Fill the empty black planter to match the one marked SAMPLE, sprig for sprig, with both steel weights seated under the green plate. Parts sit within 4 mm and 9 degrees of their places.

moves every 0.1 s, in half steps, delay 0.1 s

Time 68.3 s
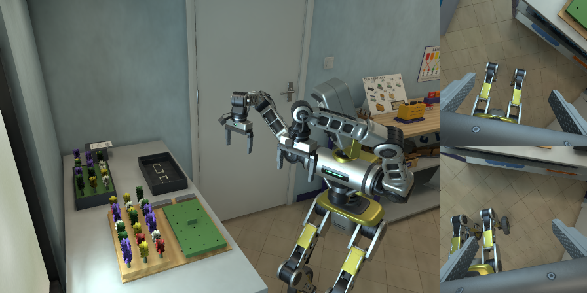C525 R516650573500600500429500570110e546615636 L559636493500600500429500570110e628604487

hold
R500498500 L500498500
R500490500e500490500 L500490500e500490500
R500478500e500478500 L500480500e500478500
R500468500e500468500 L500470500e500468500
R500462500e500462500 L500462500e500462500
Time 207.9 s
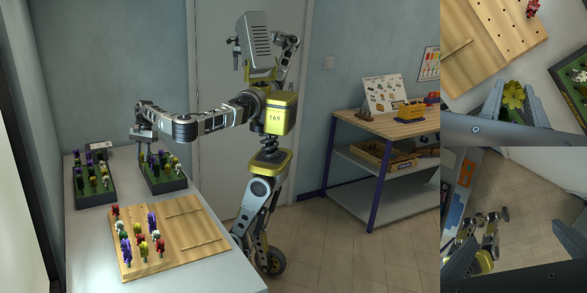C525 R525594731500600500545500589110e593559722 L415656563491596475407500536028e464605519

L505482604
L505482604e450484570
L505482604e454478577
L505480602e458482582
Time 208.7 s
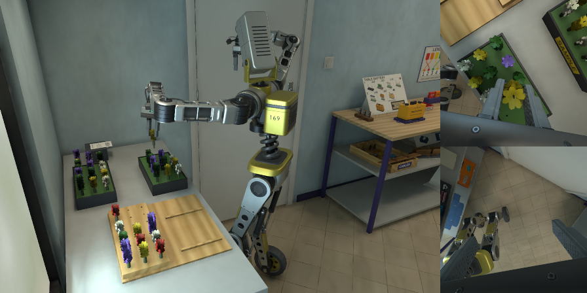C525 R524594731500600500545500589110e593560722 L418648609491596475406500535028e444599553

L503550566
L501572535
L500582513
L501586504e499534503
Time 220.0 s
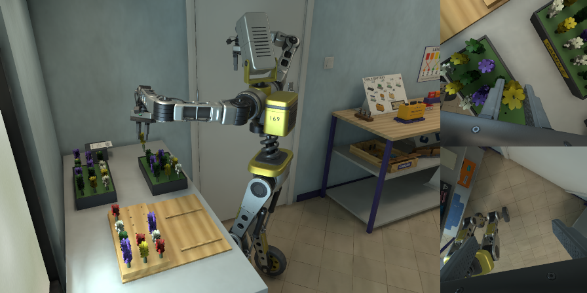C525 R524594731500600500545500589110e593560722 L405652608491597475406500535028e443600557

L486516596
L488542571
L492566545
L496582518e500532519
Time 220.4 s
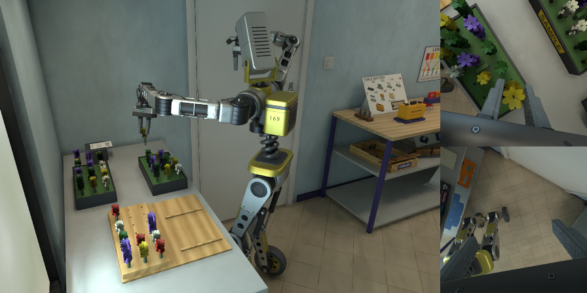C525 R525595731500600500545500589110e593560722 L402656628491596475406500535028e441602577

L497584505
L500574500
L500562500
L499536498
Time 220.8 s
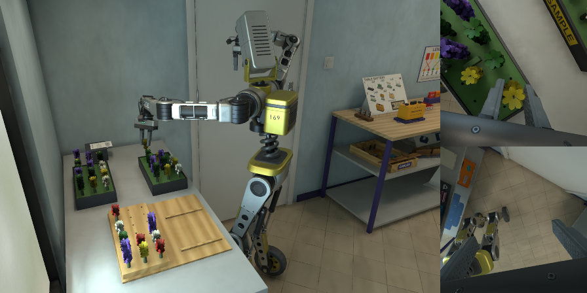C525 R525595731500600500545500589110e593559723 L402673630491597475406500535028e441610581

hold
hold
hold
hold
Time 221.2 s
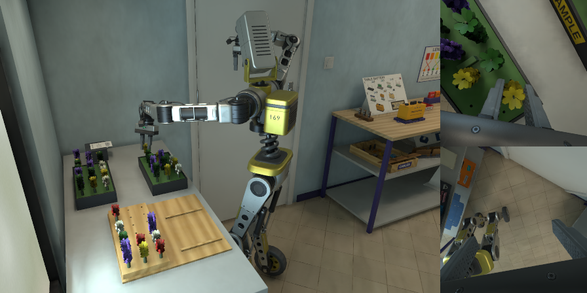C525 R525594731500600500545500589110e593559723 L402678630491597476407500536028e441612581

L500504500
L499508498
L499512498
L499512498
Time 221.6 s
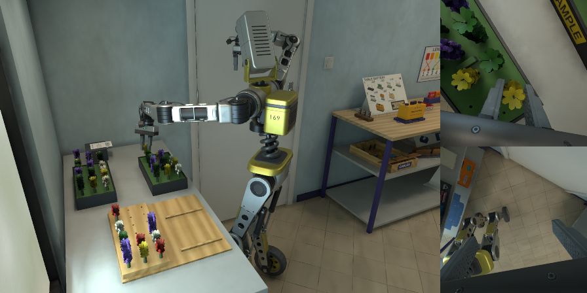C525 R525594731500600500545500589110e593559723 L402679630491597476407500536028e441613581

L500510500
L500510500
L500512500
L500512500
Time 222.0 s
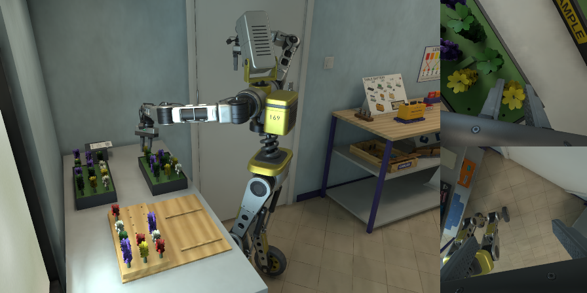C525 R525594731500600500545500589110e593559723 L401681630491597476407500536028e441614581

L500512500
L500512500
L500510500
L501510502
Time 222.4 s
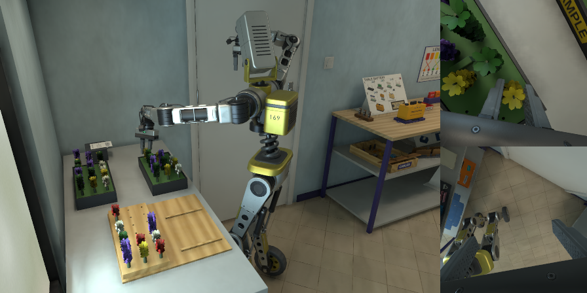C525 R525594731500600500545500589110e593559723 L401684630491597476407500535028e441616582

L501508502
hold
hold
L500500500500500500516
hold
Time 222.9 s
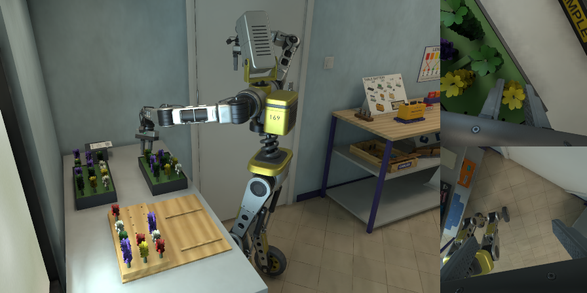C525 R525594731500600500545500589110e593559723 L402685630491597476407500536028e441616582

hold
hold
L500498500
L500472500
L499440498e495464491
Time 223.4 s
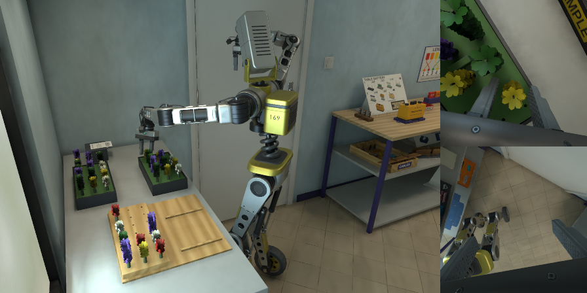C525 R524594731500600500545500589110e593559723 L402685630491597476407500536044e441616582

L499416498
L500404494500500500504
L502408474
L502420449
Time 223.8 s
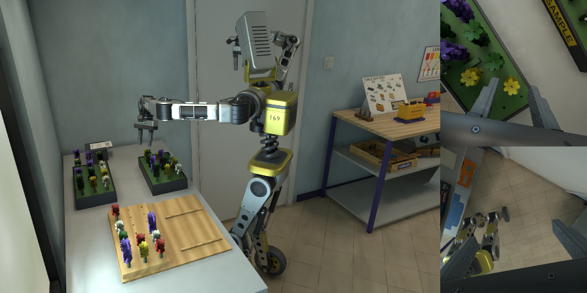C525 R525594731500600500545500589110e593560722 L401668629490597476407500536044e440608579

L504450423
L504480406e509482413
L504500398
L505506397
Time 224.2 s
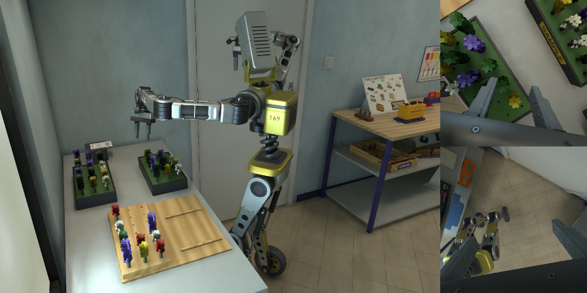C525 R525595731500600500545500589110e593560722 L402657614490597476407499536048e441602563

L505508397
L504508398
L504508398
L505508397
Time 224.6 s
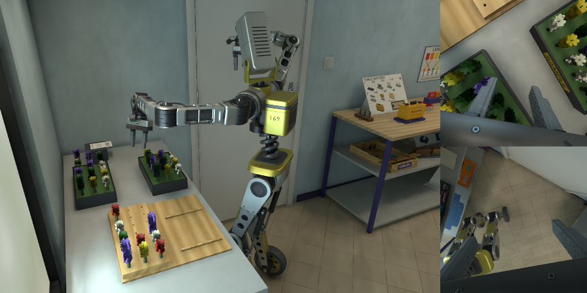C525 R524594731500600500545500589110e593560722 L403658591490597476407499536048e447603543

L505508397
L505508397e546504436
L505508397e548502442
L506508399e551504445
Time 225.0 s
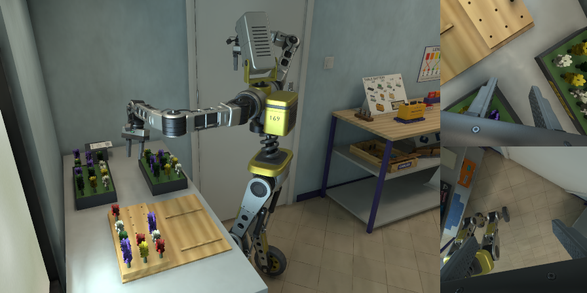C525 R524594731500600500545500589110e593560722 L404660568490597476407500536048e457605527

L504508399
L504508398
L505508397
L505506395
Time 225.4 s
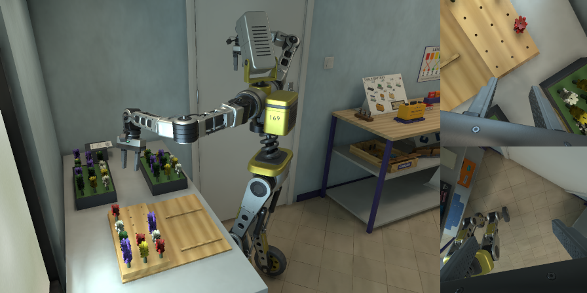C525 R525594731500600500545500589110e593560722 L405662545491597476407500536048e468606516

L505506397
L505508397
L504508398
L504508398
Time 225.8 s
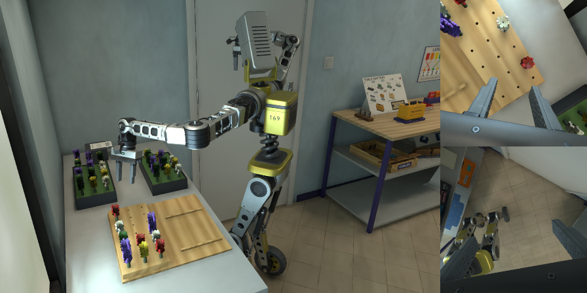C525 R525594731500600500545500589110e593560722 L406663522491597476407500536048e478608509

L504520404
L505534414
L503540440
L502542470
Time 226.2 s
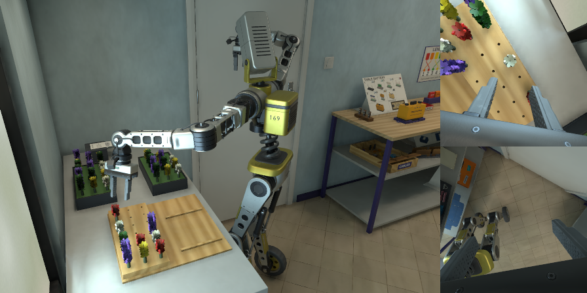C525 R525594731500600500545500589110e593560722 L406668501491597476407500536048e483608506

L501528489
hold
hold
hold
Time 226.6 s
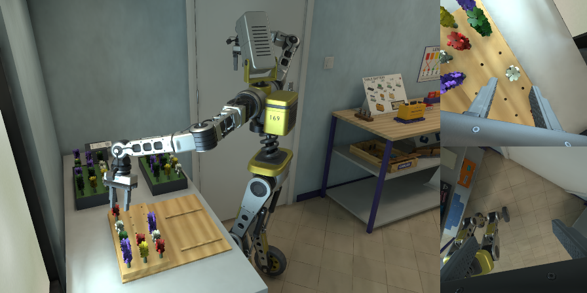C525 R524594731500600500545500589110e593560722 L406674497491597476407500536048e483608506

hold
L498526494
L496550489
L495560485
L493558485
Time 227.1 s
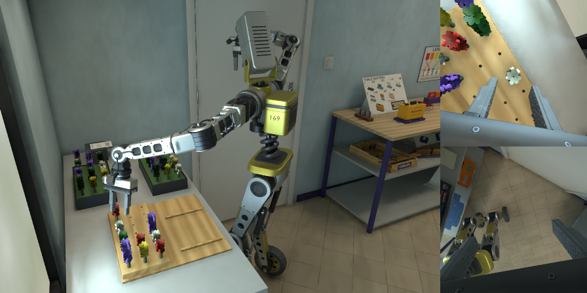C525 R525594731500600500545500589110e593560722 L406679496491597476407500536048e481609507

L496550487
L497538491
L498522494
hold
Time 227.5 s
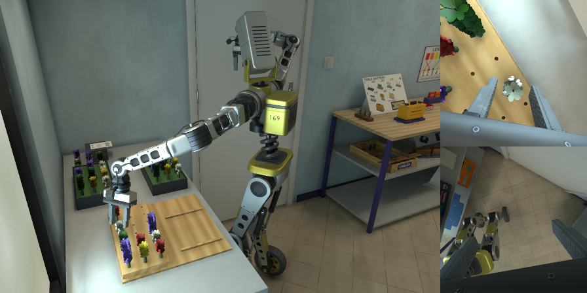C525 R524594731500600500545500589110e593560722 L405690493491597476407500536048e477610510

hold
L500498500500500500460
L500500500500500500460
L500500500500500500460
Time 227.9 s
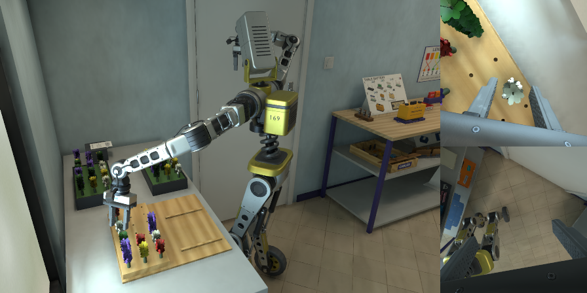C525 R525594731500600500545500589110e593560722 L405691492491597476407500536041e476610510

hold
L500494500
L500468500
L501438504
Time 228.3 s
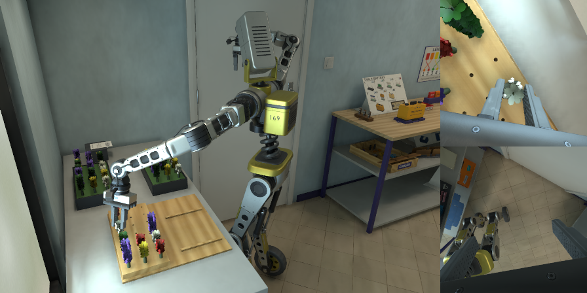C525 R524594731500600500545500589110e593560722 L405690493491597476407500536028e476610510

L503416516
L507412534
L510428560
L515448582e509504495
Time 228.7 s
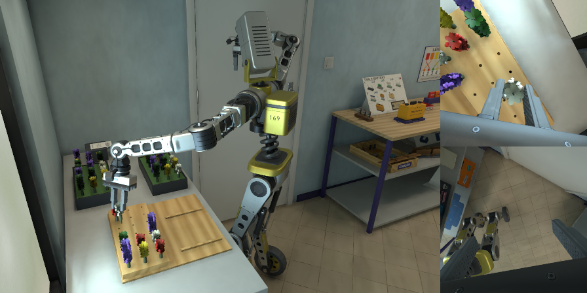C525 R525594731500600500545500589110e593560722 L406672498490597476407499536028e482608507

L517466595e502504499
L517476602e493500504
L516482604e484496508
L518484604
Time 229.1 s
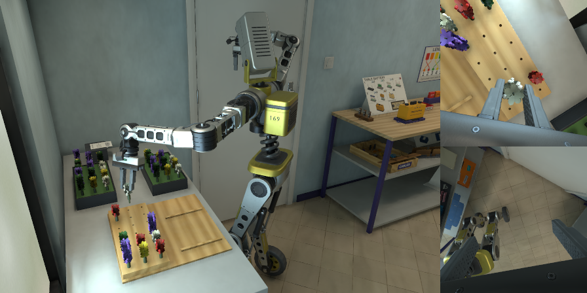C525 R525594731500600500545500589110e593560722 L410665519490596475407500536028e483608506

L518484604
L518484604
L519484601
Re501500502 L519482601e455488528
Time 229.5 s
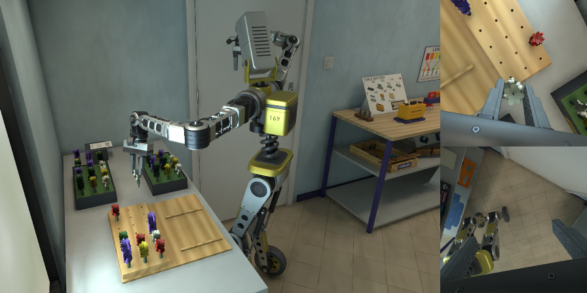C525 R525594731500600500545500589110e593560722 L414661542490596475407500536028e477608509

L517482602
L515480602
L519484601
L517482602
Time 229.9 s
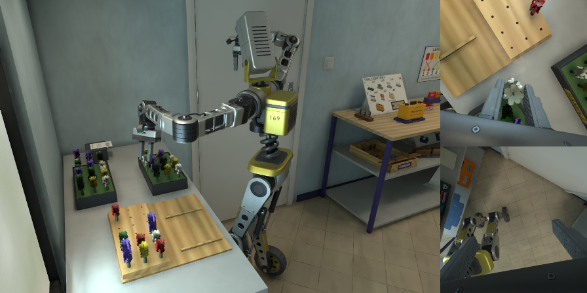C525 R525594731500600500545500589110e593560723 L418657564490596475407500536028e466605517

L517482602e445484561
L517482602e448478566
L519482601
L519482601
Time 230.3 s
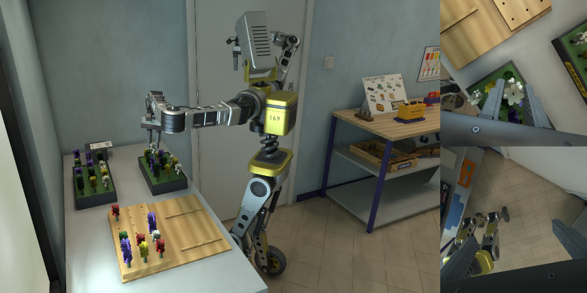C525 R525595731500600500545500589110e593560723 L423653587491596475407500536028e454602530

L517482602
L517482600
L517484602e471474590
L519490601e479468589
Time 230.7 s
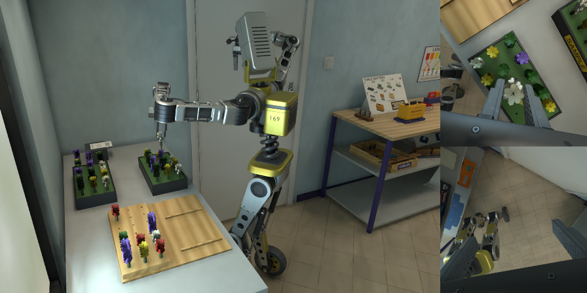C525 R524594731500600500545500589110e593560722 L427649609491596475407500535028e445599549

L516512592e484486585
L513538576e488510571
L508564548e492524545
L503578522
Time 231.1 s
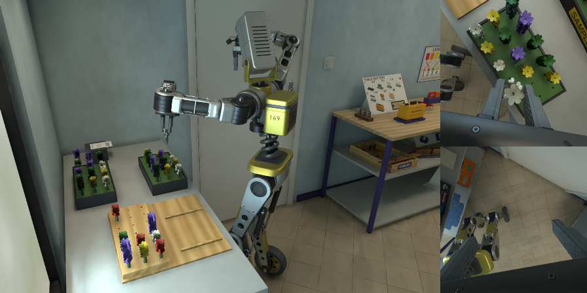C525 R525595731500600500545500589110e593560723 L430654628491596475407500536028e441596568

L500584506
L500582500
L499574498
L500558500
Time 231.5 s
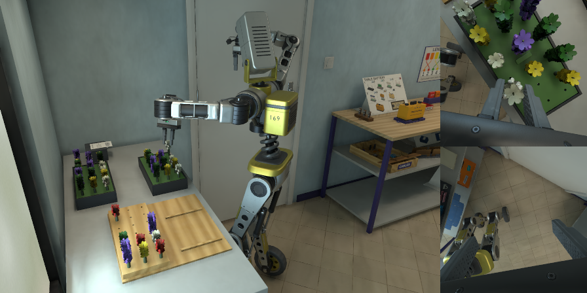C525 R524594731500600500545500589110e593560722 L431672629491596475407500536028e440604572

L500532500
hold
hold
hold
L500502500
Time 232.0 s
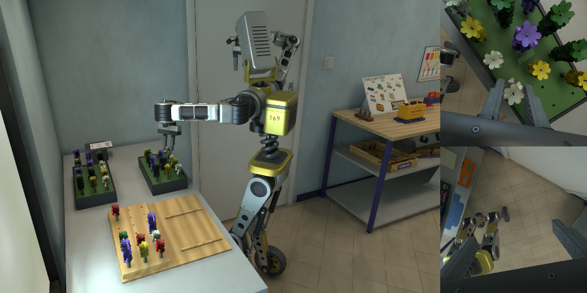C525 R525594731500600500545500589110e593560723 L431678629491597476407500536028e440608572

L500506500
L500510500
L500512500
L500512500
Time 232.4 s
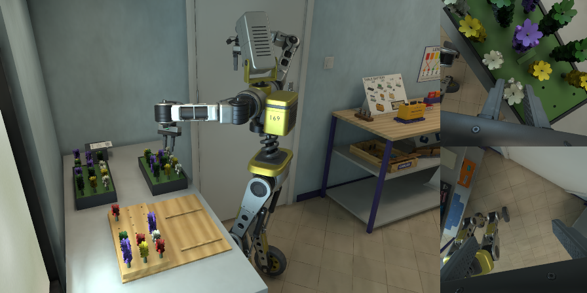C525 R525594731500600500545500589110e593560723 L430679629491597476407500536028e440609572

L500510500
L501510502
L503512501
L500512500
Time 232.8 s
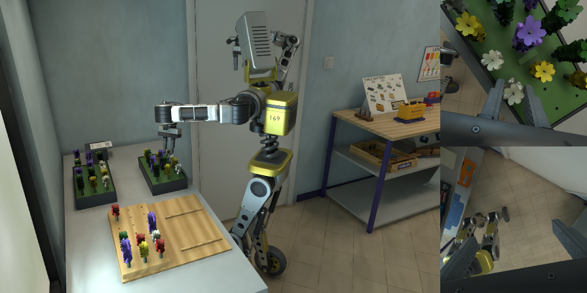C525 R525594731500600500545500589110e593560723 L431682629491596475407500536028e440610573

L500512500
L500512500
L500512500
L500508500
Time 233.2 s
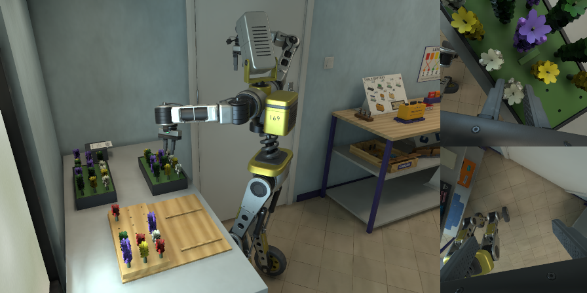C525 R525594731500600500545500589110e593560723 L431684629491597476407500536028e440612573

L500504500
hold
hold
L500500500500500500516
hold
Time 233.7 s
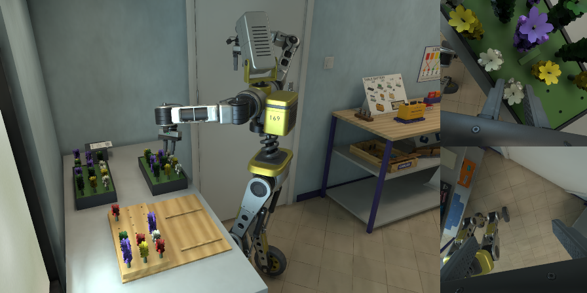C525 R525594731500600500545500589110e593560723 L431685629491597476407500536028e440612573

hold
hold
L500496500
L500470500
L500438500
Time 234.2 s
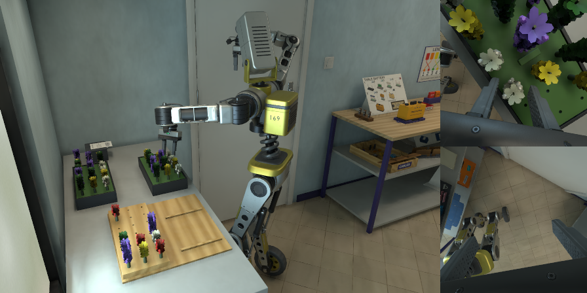C525 R524594731500600500545500589110e593560723 L431685629491597476407500536044e440612573

L500414494
L500404481500500500504
L501420453
L504446423
